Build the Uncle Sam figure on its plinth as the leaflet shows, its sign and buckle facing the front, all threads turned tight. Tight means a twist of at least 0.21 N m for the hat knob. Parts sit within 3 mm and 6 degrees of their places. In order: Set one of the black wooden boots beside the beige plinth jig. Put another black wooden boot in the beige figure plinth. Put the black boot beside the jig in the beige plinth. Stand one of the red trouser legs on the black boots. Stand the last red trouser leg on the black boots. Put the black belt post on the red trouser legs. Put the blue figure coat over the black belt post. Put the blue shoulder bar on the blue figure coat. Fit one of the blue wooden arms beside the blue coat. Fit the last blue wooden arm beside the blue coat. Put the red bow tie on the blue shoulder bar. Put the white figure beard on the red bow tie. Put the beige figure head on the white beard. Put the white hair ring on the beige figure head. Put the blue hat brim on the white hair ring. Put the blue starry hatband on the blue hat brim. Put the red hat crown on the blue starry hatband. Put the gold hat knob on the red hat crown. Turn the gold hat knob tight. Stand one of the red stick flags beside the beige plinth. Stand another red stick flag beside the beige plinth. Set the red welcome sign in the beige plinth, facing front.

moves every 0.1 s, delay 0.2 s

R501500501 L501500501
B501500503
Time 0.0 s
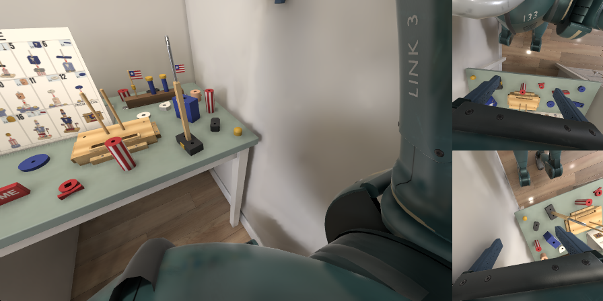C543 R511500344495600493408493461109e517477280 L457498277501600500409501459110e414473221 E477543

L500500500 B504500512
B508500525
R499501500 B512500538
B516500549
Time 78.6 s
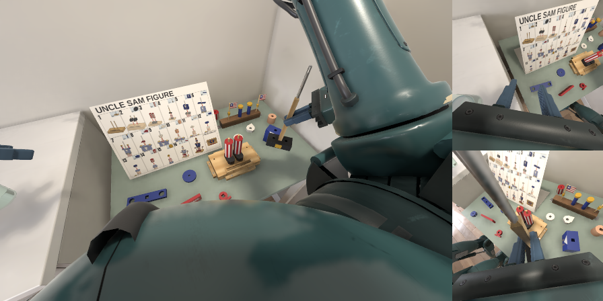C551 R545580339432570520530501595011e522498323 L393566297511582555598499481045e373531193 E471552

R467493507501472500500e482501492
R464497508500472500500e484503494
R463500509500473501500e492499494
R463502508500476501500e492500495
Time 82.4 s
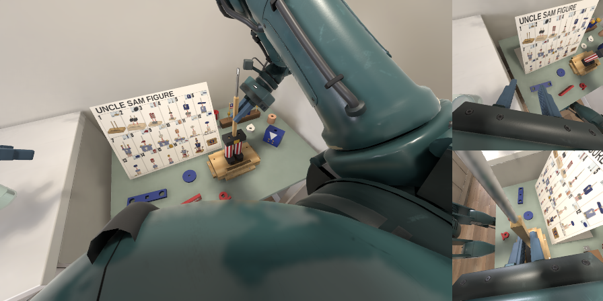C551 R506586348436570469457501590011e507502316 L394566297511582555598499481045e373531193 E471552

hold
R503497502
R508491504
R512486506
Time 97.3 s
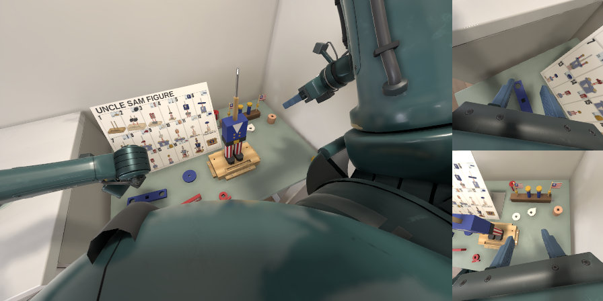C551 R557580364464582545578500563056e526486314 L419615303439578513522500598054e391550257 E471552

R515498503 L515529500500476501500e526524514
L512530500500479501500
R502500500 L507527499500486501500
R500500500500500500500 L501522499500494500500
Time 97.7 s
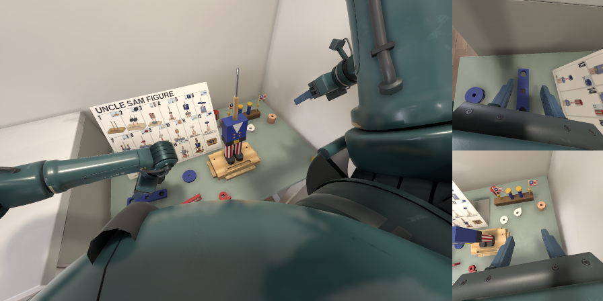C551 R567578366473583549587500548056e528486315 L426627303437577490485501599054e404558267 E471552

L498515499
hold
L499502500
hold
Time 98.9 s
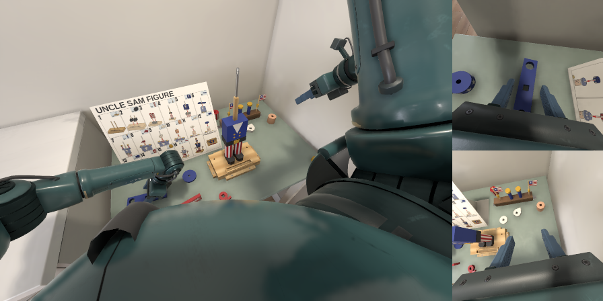C551 R567578366473583549587500549056e528486316 L425642303438577482472501596054e409567267 E471552

L499504500
L500503500
hold
L500500500
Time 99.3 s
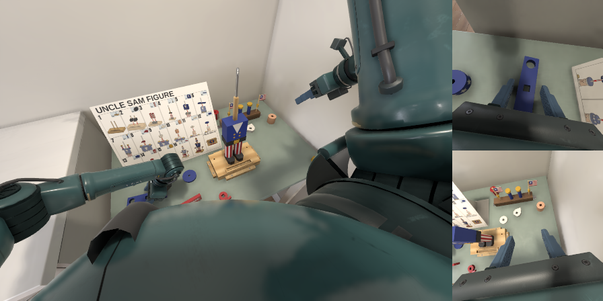C551 R567578366473583549587500549056e528486316 L425645302438577482472501596054e409569266 E471552

L500500500500499499460
L500500500500499499460
L500500500500500500460
L500500500500500500460
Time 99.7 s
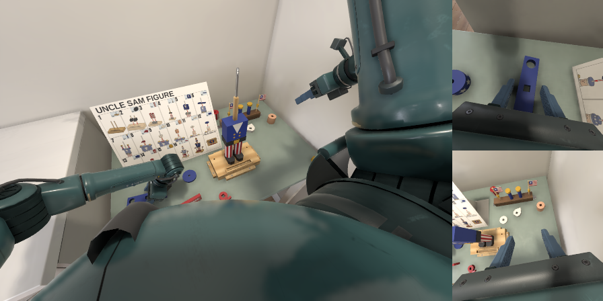C551 R567578366473583549587500549056e528486316 L425645302439577482472501596053e409569266 E471552

L500500500500500500465
hold
hold
hold
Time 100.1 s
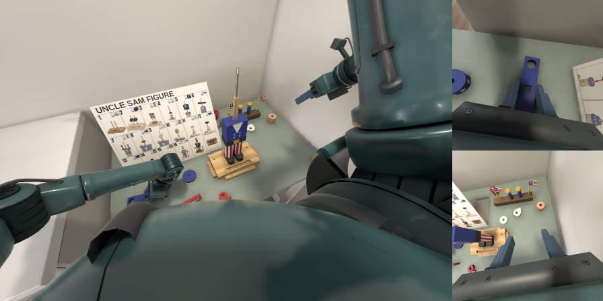C551 R567578366473583549587500549056e528486316 L425645302439577481472501596033e409569266 E471552

L500491500
L501481500500501500500
L501470501501503500500
L503463502500506500500
L505456504500510500500
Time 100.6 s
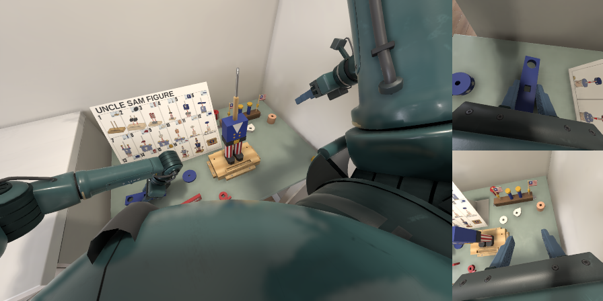C551 R567578366473583549587500549056e528486316 L425640302439577482473501596033e408567266 E471552

L506452505500514501500e491463505
L507451506500517500500e496450509
L508452506500518500500e499444508
L510453507500518500500e501444504
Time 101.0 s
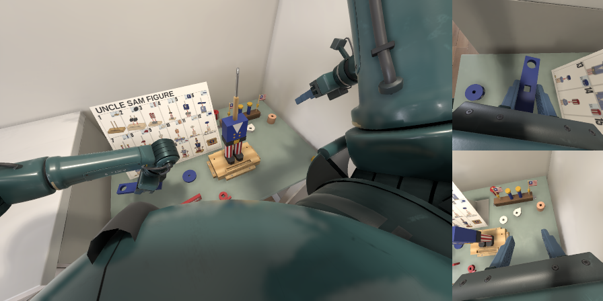C551 R567578366473583549587500549056e528486316 L427622304437577493489500599033e404556267 E471552

L511455507500518500500e501453500
L512456508499519500500e501461497
L512457508500520500500e503456494
L513457509500521500500e503458492
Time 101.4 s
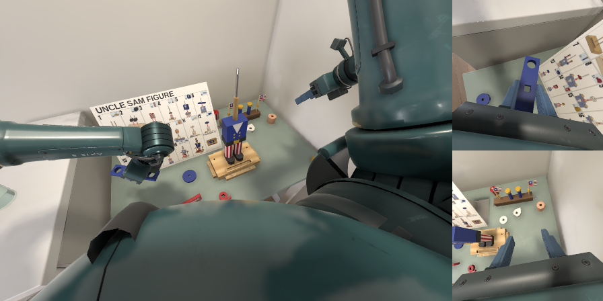C551 R567578366473583549587500549056e528486316 L431602307437577510516500599033e403533269 E471552

L515459509500521500500e500467490
L516461509500522500500
L517462509500523500500
L518463510500523500500
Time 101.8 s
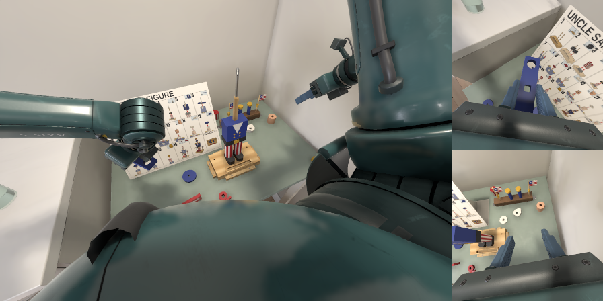C551 R567578366473583549587500549056e528486316 L437585311443577529545500589033e404518266 E471552

L519465511500523500500
L520466511501524500500
L521468510501525500500
L522470510501525500500
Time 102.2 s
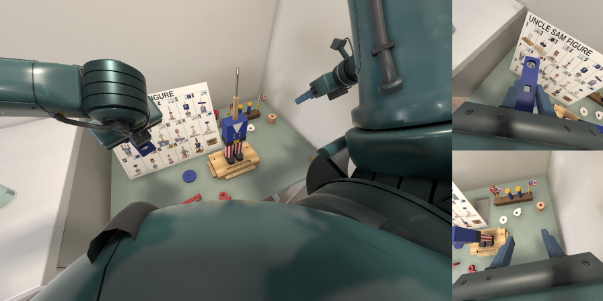C551 R567578366473583549587500549056e528486316 L444569315456577546572500569033e402509261 E471552

L523472511500526501500e496490489
L525473512500526501500
L526475511500527500500
L527478510500527500500
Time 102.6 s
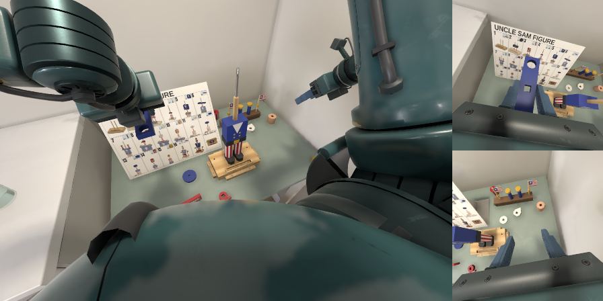C551 R567578366473583549587500549056e528486316 L454557320476577559592500538033e400505256 E471552

L527480510500527500500
L528482510500528500500
L529484510500528500500
L530486510501528500500
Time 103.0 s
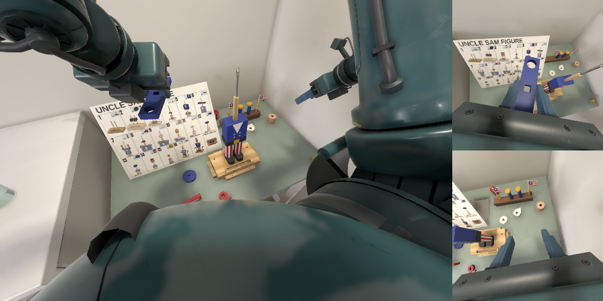C551 R567578366473583549587500549056e528486316 L465547324500577564600499500033e398504254 E471552

L531487510501528500500
L531489510500528500500
L531492509500528500500
L531494509500528500500
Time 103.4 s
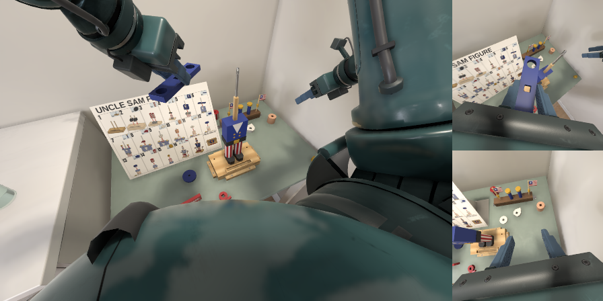C551 R567578366473583549587500549056e528486316 L478542329526576559592499461033e399508257 E471552

L532495509500528500500
L533497510501528500500
L533499510501528500500
L532501509501524500500
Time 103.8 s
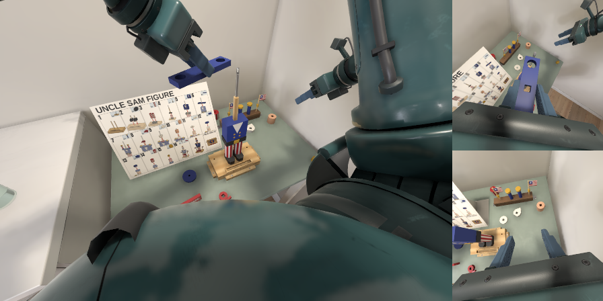C551 R567578366473583549587500549056e528486316 L491539333547576544569499428033e404514265 E471552

L530502509500519500500
L524503508500511500500
L516503507
L509502504501501500500
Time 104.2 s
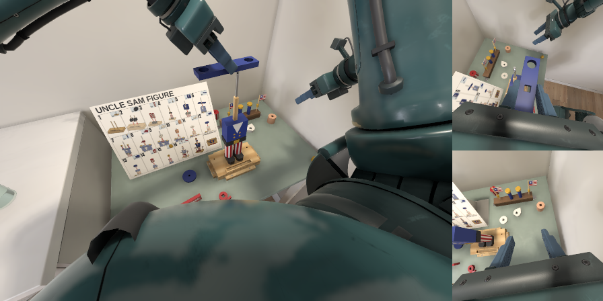C551 R567578366473583549587500549056e528486316 L504539337559576527543499410033e416520274 E471552

L504501502
L502501501
hold
hold
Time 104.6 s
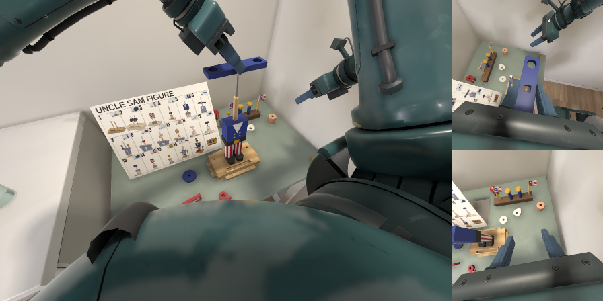C551 R567578366473583549587500549056e528486316 L508540338559576527541500409033e420521277 E471552

L500500500
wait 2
L502500510
L503501520
L504503526501499501500
L504505525
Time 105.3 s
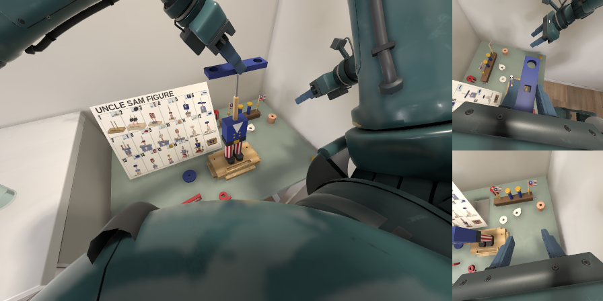C551 R567578366473583549587500549056e528486316 L508540340559576527542500409033e422521277 E471552

L503506517
L501507509
L500508503
L500510500
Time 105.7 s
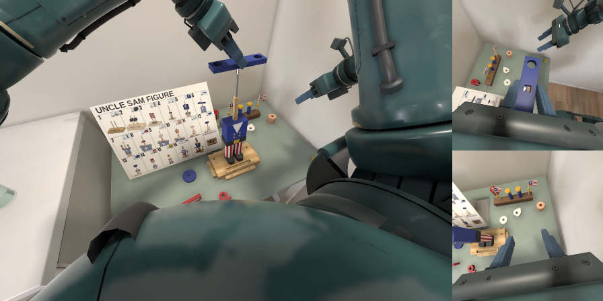C551 R567578366473583549587500549056e528486316 L510542349558576528542501409033e429522280 E471552

L500514500
L500519500
L500526500
L500532500
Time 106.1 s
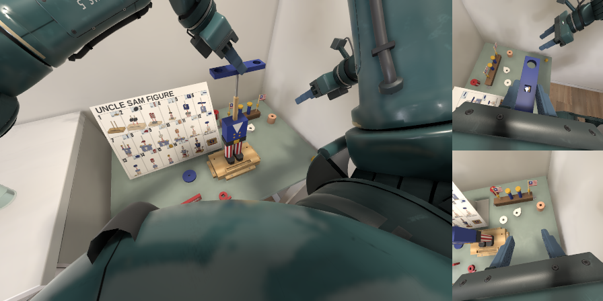C551 R567578366473583549587500549056e528486316 L510547350558576528542501409033e429524280 E471552

L500533500
L500530500
L500522500
L500514500
